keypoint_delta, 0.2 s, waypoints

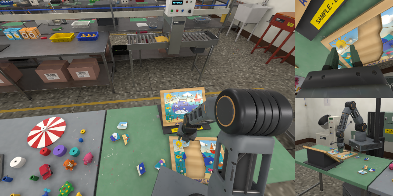R 216 692 312, -1 100 -1, 92 0 -38, 34. Base. Camera 775, 0 74 68, 100 0 0

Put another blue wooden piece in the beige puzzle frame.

R448500518498500501498501501 B500500500
